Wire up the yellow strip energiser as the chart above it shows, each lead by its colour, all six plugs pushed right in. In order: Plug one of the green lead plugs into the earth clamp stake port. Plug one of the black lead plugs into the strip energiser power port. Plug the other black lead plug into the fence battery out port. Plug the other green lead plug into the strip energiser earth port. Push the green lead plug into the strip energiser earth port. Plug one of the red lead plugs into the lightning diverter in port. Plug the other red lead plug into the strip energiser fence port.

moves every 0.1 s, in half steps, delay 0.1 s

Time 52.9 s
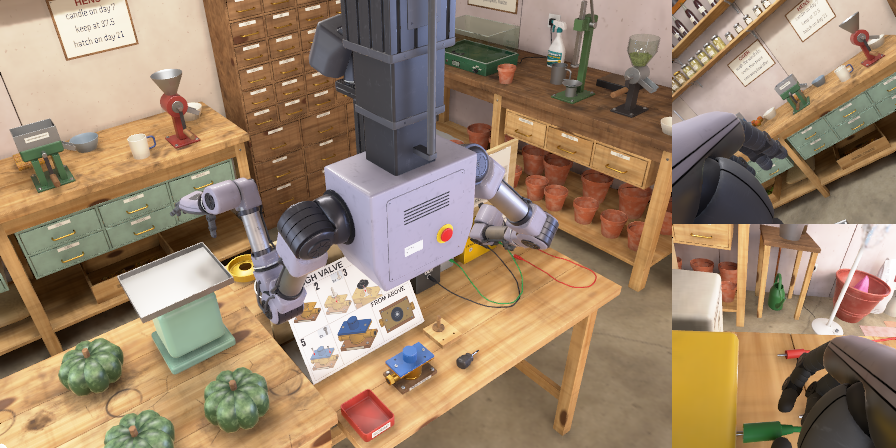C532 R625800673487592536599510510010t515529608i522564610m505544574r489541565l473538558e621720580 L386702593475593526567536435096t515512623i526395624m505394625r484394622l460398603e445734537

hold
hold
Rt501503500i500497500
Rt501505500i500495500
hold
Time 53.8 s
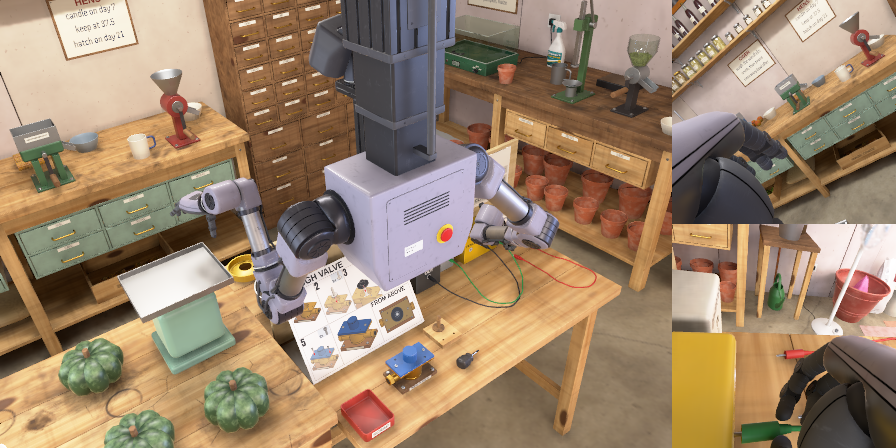C532 R625800673487592536599510510005t515529609i522555610m505544574r489540566l473537559e621720580 L386702593475593526567536435096t515512623i526395624m505394625r484394622l460398603e445734537

Ri499495500
Rt501509497i500495497m500500499r500500499l500500499
Rt502518493i499489491m500500497r500500497l500500498
Rt502521491i499487489l500500497
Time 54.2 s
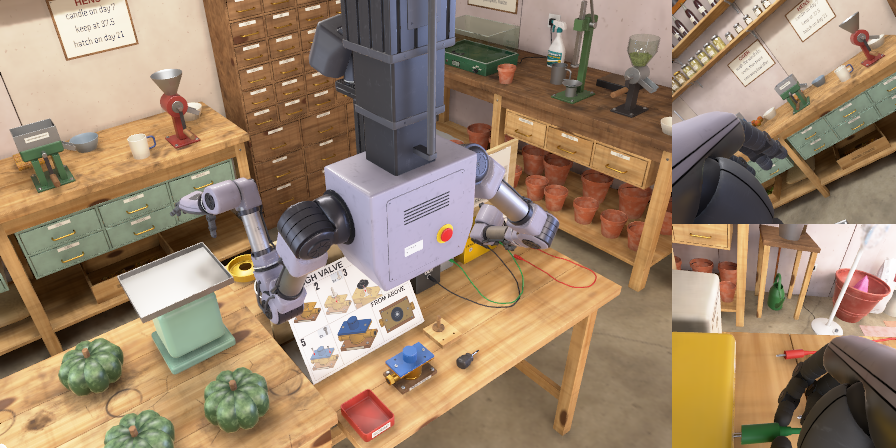C532 R625800673487592536599511510001t515531608i521552609m505544573r489540565l473537558e621720580 L386702593475593526567536435096t515512623i526395624m505394625r484394622l460398603e445734537

Ri499486489m500500497r500500497
Rt505517492i499485490m500500497r500500497l500500498
Rt505517491i499483488m500500497l500500498
Rt506519490i499481486m500500497r500500497l500500498
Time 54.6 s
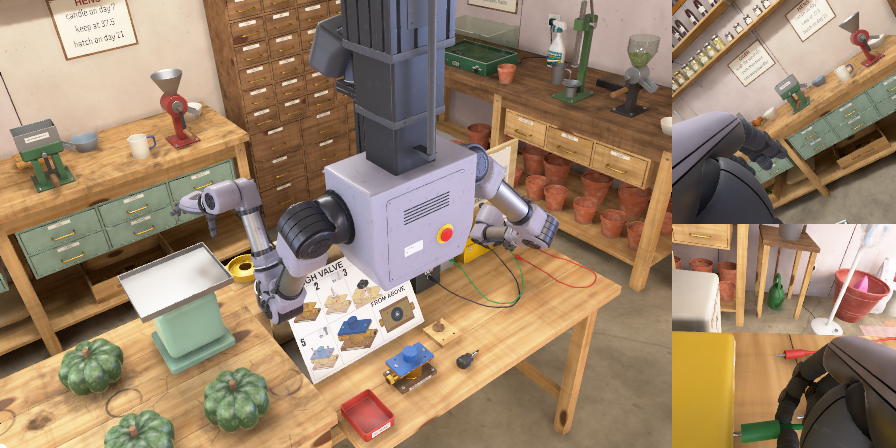C532 R625800673487593536599510510000t513537607i521551609m505544570r489540562l473537556e621720580 L386702593475593526567536435096t515512623i526395624m505394625r484394622l460398603e445734537

Rt506520489i499480484m500500497r500500497l500500498
Rt506521488i498479483m500500497l500501498
R497500501m500500497r500501497l500501498
R497498503t506521488m500500497l500501498
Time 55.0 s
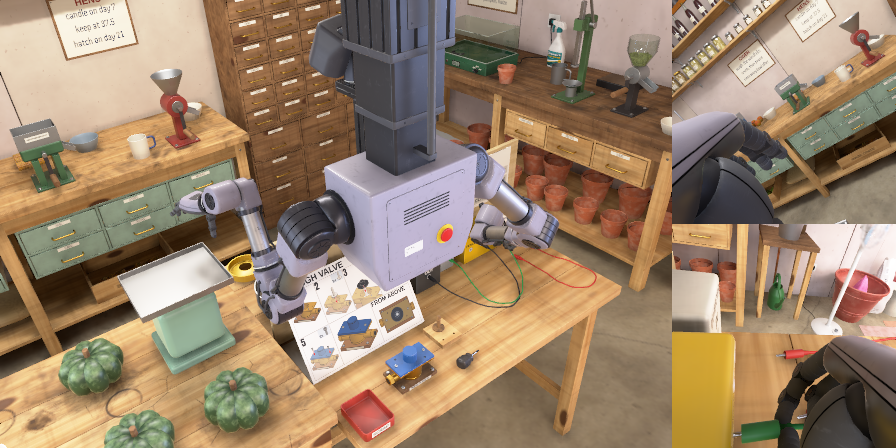C532 R625800673487593536599510510000t512538607i521551609m505544565r489540558l473538553e621721580 L386702593475593526567536435096t515512623i526395624m505394625r484394622l460398603e445734537

R493498506m500501498
R490496509t507521488m500501498r500501499l500501499
R485494511
R481492516
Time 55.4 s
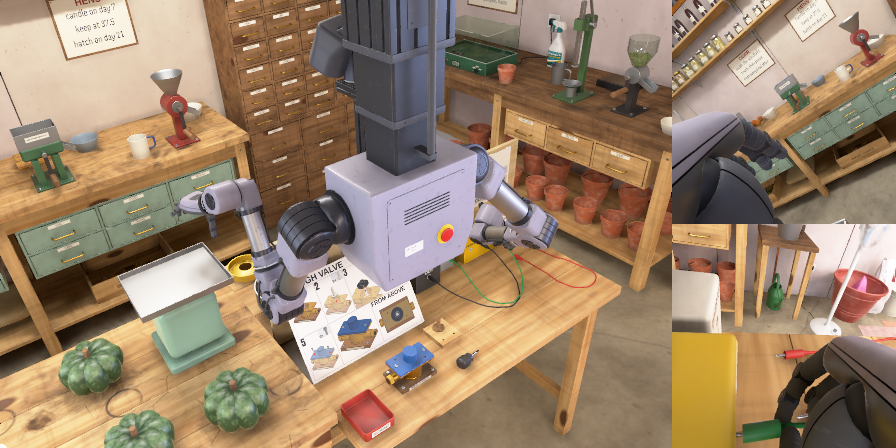C532 R625800673487593535599510509000t512539607i521551610m505545563r488542556l473539552e620721580 L386702593475593526567536435096t515512623i526395624m505394625r484394622l460398603e445734537

R480492518
R477496519i498477481r500501500l500501499
R476498522
R477500523
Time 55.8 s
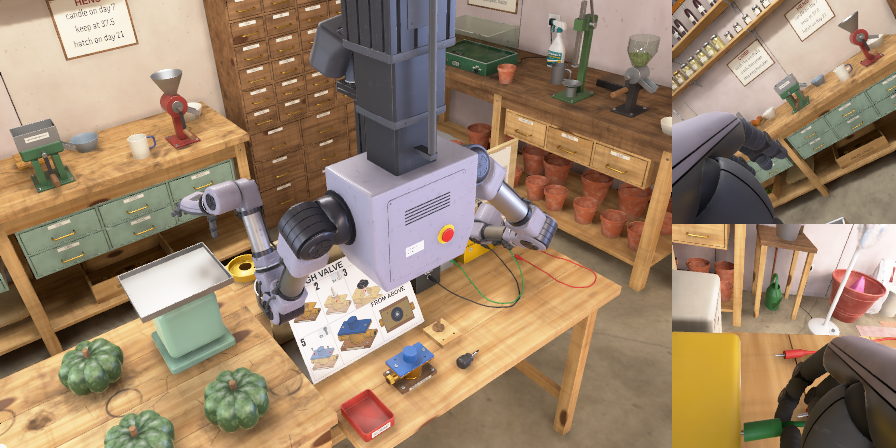C532 R624800674488593535599510508000t512540606i521552610m505545562r488543556l472540551e619722581 L387702593475593526567536435096t515512623i526395624m505394625r484394622l460398603e445734537

R481498525
R485496522
R485490522
R481488520
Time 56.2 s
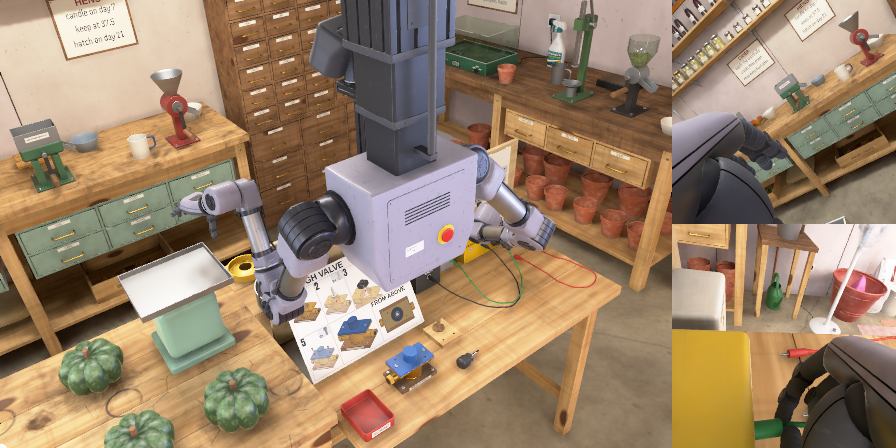C532 R624800675487593535599510508000t511540606i521552610m505545562r488543556l472540551e618722582 L387702593475593525567536435096t515512623i526395624m505394625r484394622l460398603e445734537

hold
R481494520
R481496520
R481496520
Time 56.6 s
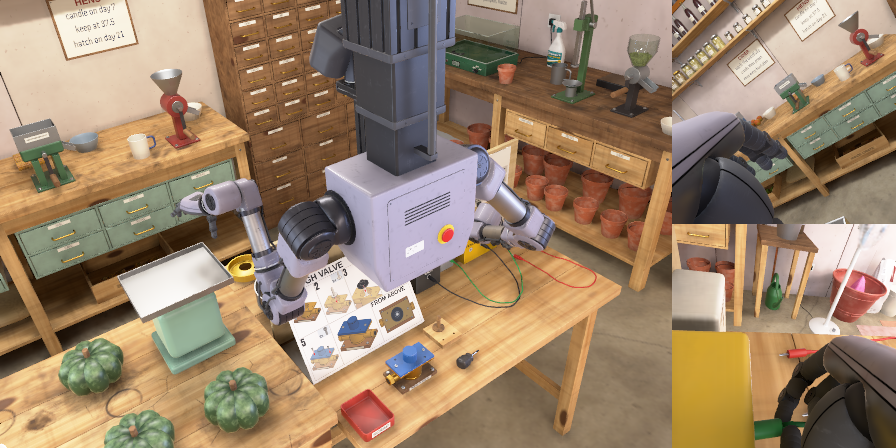C532 R624800675488593535599510508000t511540607i521552610m505545562r488543556l472540551e618722581 L387702593475593525567536435096t515512623i526395624m505394625r484394622l460398603e445734537

hold
hold
R486496514t507517490i498480484m500500501l500500501
R492498508t505506497i499492493m500499505r500498504l500499504
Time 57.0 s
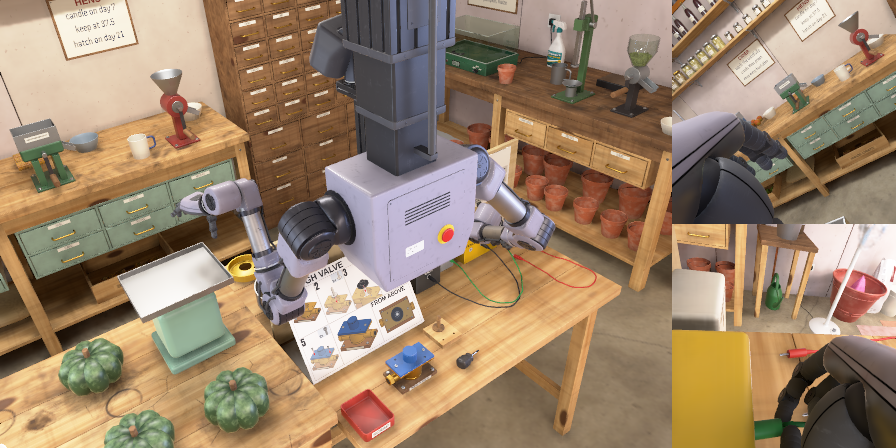C532 R624800675488593535599510508000t511540607i521552610m505545563r488543556l472540551e618722581 L387702593475593525567536435096t515512623i526395624m505394625r484394622l460398603e445734537

R497498503t503493501i501508498m500498508r500499505l501497506
R500498500t502487503i501513500m500500507r500497507l500499505
R503498499t503486503i501514500m500500506r500499507l500499505
R503496497t504488503i501509501m500500505
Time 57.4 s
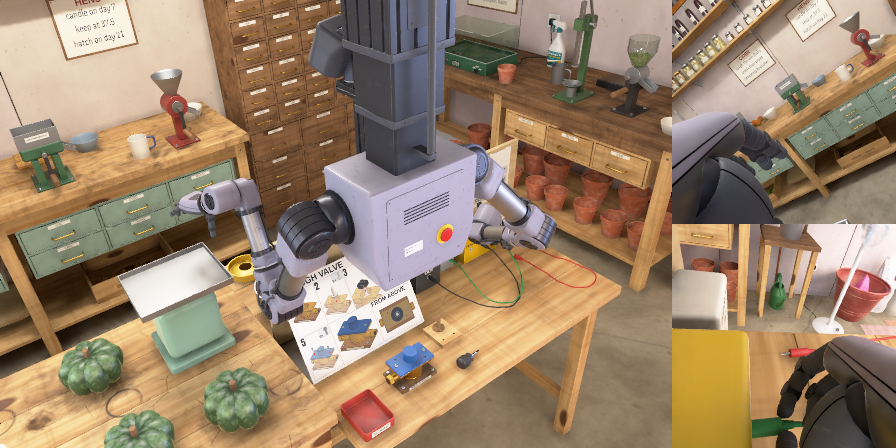C532 R624800675486592536599511510009t514529609i522564609m505544571r489540564l473538557e620721580 L386702593475593526567536435096t515512623i526395624m505394625r484394622l460398603e444734536

R506480490t502497499i500502500
R513460484t500501499
R529448482500502500500
R543446481
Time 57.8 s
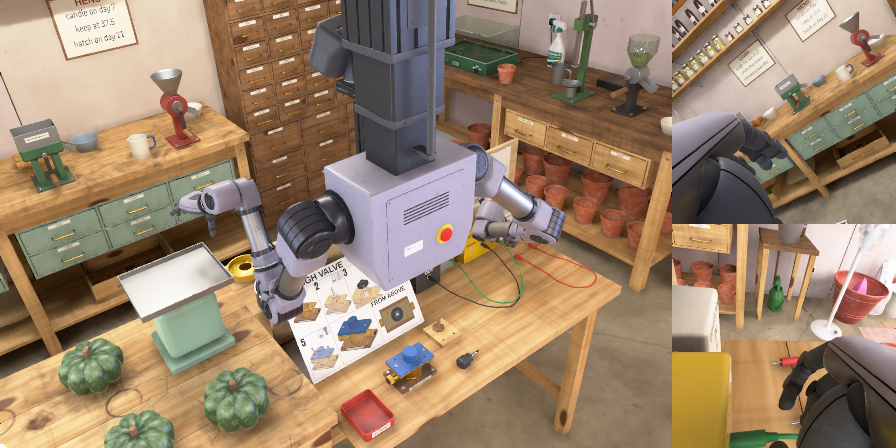C532 R626794672487592536599510510013t516526609i523566609m505543575r489540566l473538559e625716580 L386702593475593526567536435096t515512623i526395624m505394625r484394622l460398603e444734537

R565468490500506500500
R584492502502508501500
R596508509503510503500
R598516510504510502500
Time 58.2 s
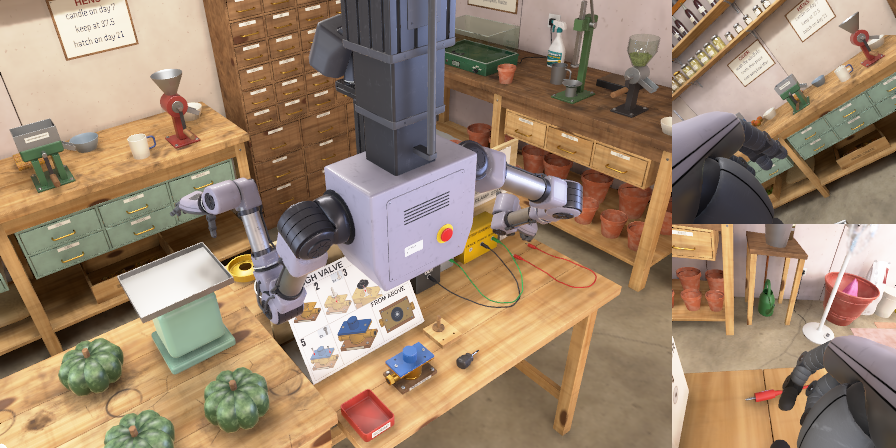C532 R644790671488592538599511504013t515527609i523566609m505543575r489540566l473538559e637698584 L386702593475593526567536435096t515512623i526395624m505394625r484394622l460398603e444734536

R587528510502508501500
R571544506502506501500
R549546503
R526538500501502498500
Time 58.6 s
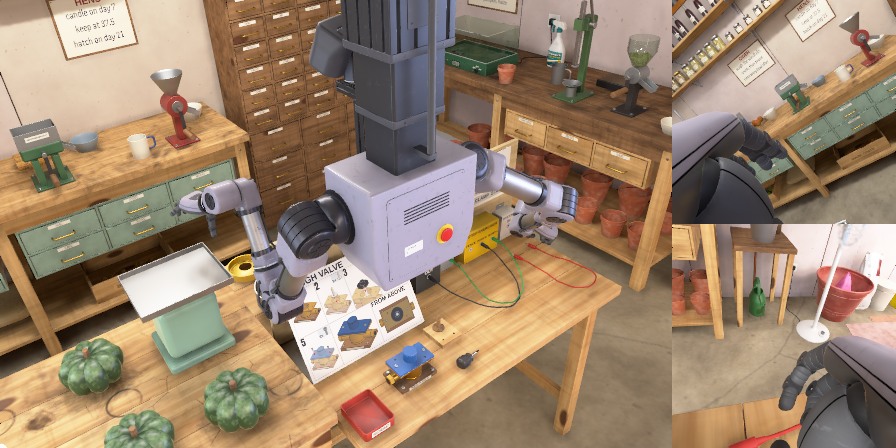C532 R659796672489591540599512500013t515527609i523566609m505543575r489540566l473538559e634703584 L386702593475593526567536435096t515512623i526395624m505394625r484394622l460398603e445734537

R511522500501502498500
hold
hold
hold
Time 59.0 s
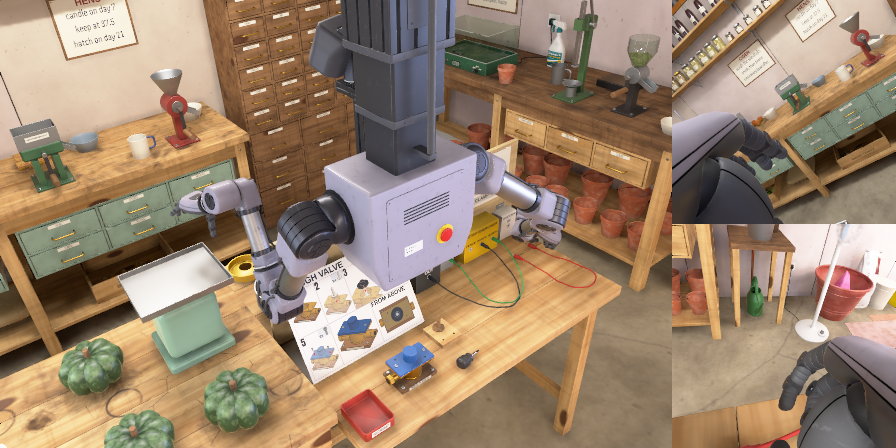C532 R661800672490591540599512499013t515527609i523566609m505543575r489540566l473538559e629710585 L386702593475593526567536435096t515512623i526395624m505394625r484394622l460398603e445734537

R496506505500492500500
R494510510500484500500
R493514517500478500500
R492516520500474500500
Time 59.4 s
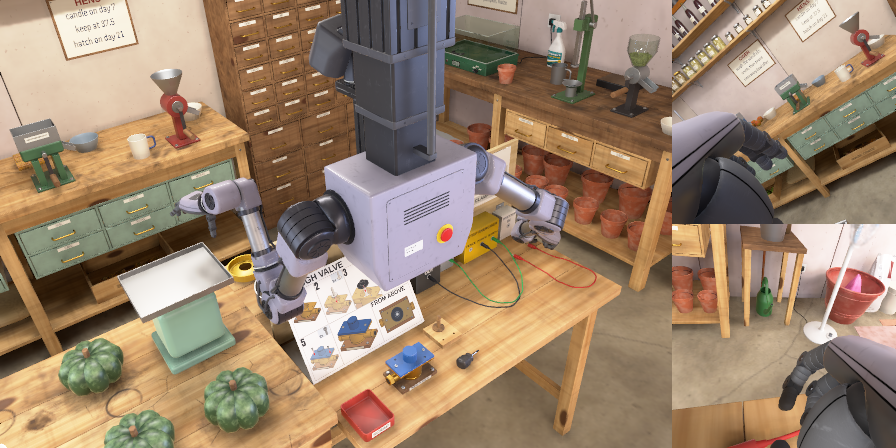C532 R660802674486591539599512507013t515527609i523566609m505543575r489540566l473538559e628711585 L386702593475593526567536435096t515512623i526395624m505394625r484394622l460398603e445734537

R492516520500472500500
R492518518500474500500
R494526515500480500500
R495532511500486500500
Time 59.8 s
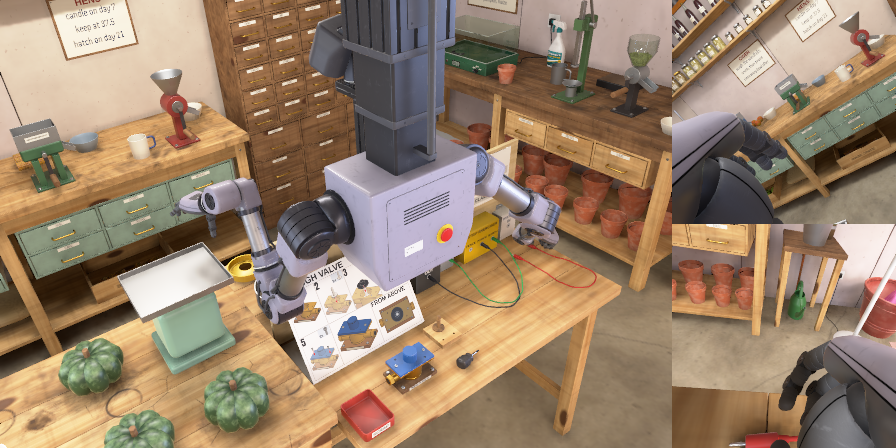C532 R658806678479591535596512527013t515527609i523566609m505543575r489540566l473538559e624715587 L386702593475593526567536435096t515512623i526395624m505394625r484394622l460398603e445734537

R496536505
R499532502
R500520500
R500506500
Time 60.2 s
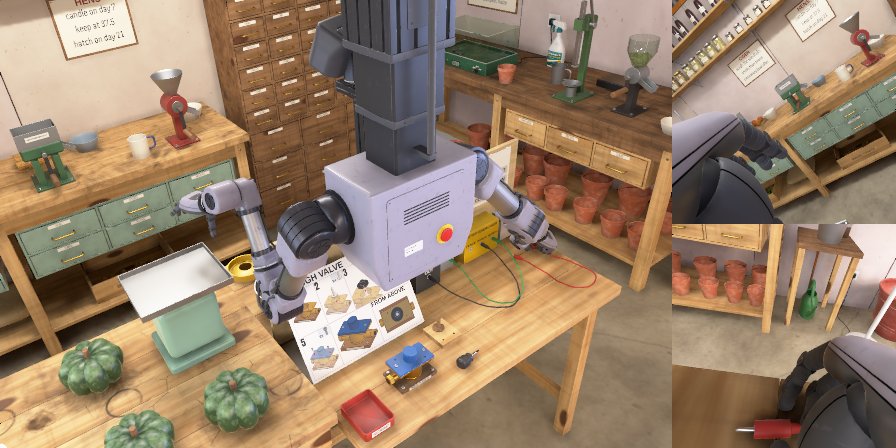C532 R658812679477591535594512531012t515527609i523565609m505543575r489540566l473538559e615721593 L386702593475593526567536435096t515512623i526395624m505394625r484394622l460398603e445734537

hold
hold
Rt500501500i500500502
Rt500504500i500496501
hold
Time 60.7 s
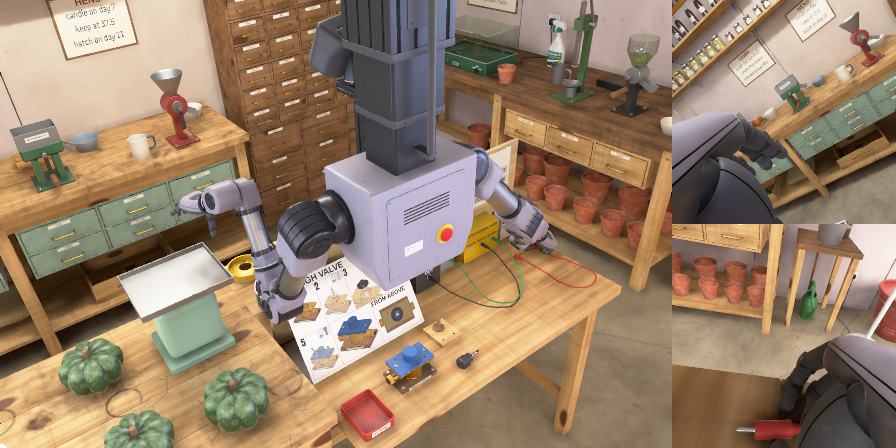C532 R658812679477591535594512531012t515527609i523565609m505543575r489540566l473538559e614721593 L386702593475593526567536435096t515512623i526395624m505394625r484394622l460398603e445734537

Rt500504500i499496501
Rt500503500i499495501
hold
Rt500503500i500495500
